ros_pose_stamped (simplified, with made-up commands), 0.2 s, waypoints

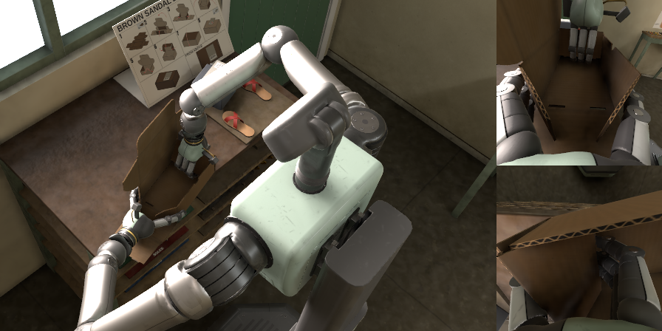R 514 -138 857, 1 -2 -100, -9 100 -2, 39, tips 0 -40 145, 23 21 143, 0 17 143, -23 18 143. L 481 39 880, 23 -95 -20, -97 -23 -1, 126, tips 0 78 143, 23 -79 142, 0 -78 144, -23 -78 144. Base. Camera -224 608 2348, 34 -47 -81, -74 -67 8
right_pose: {position: {x: 0.5137, y: -0.1378, z: 0.8573}, orientation: {x: -0.044, y: 0.999, z: -0.012, w: 0.003}}
right_gripper: {position: 0.0388}
right_thumb: {thumb_x: 0.0000, thumb_y: -0.0398, thumb_z: 0.1445}
right_index: {index_x: 0.0230, index_y: 0.0209, index_z: 0.1429}
right_middle: {middle_x: 0.0000, middle_y: 0.0168, middle_z: 0.1432}
right_ring: {ring_x: -0.0230, ring_y: 0.0183, ring_z: 0.1432}
left_pose: {position: {x: 0.4807, y: 0.0391, z: 0.8799}, orientation: {x: 0.607, y: -0.481, z: 0.498, w: 0.390}}
left_gripper: {position: 0.1261}
left_thumb: {thumb_x: 0.0000, thumb_y: 0.0779, thumb_z: 0.1428}
left_index: {index_x: 0.0230, index_y: -0.0788, index_z: 0.1424}
left_middle: {middle_x: 0.0000, middle_y: -0.0783, middle_z: 0.1436}
left_ring: {ring_x: -0.0230, ring_y: -0.0775, ring_z: 0.1444}
base: {forward: 0.0000, left: 0.0000, turn_left: 0.000}

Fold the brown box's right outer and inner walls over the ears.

right_pose: {position: {x: 0.5135, y: -0.1390, z: 0.8486}, orientation: {x: -0.052, y: 0.998, z: -0.017, w: -0.002}}
right_gripper: {position: 0.0539}
right_thumb: {thumb_x: 0.0000, thumb_y: -0.0468, thumb_z: 0.1445}
right_index: {index_x: 0.0230, index_y: 0.0339, index_z: 0.1459}
right_middle: {middle_x: 0.0000, middle_y: 0.0298, middle_z: 0.1461}
right_ring: {ring_x: -0.0230, ring_y: 0.0293, ring_z: 0.1462}
left_pose: {position: {x: 0.4812, y: 0.0382, z: 0.8797}, orientation: {x: 0.605, y: -0.482, z: 0.496, w: 0.394}}
left_gripper: {position: 0.1242}
left_thumb: {thumb_x: 0.0000, thumb_y: 0.0668, thumb_z: 0.1471}
left_index: {index_x: 0.0230, index_y: -0.0769, index_z: 0.1442}
left_middle: {middle_x: 0.0000, middle_y: -0.0742, middle_z: 0.1456}
left_ring: {ring_x: -0.0230, ring_y: -0.0651, ring_z: 0.1492}
base: {forward: -0.0001, left: 0.0006, turn_left: 0.000}
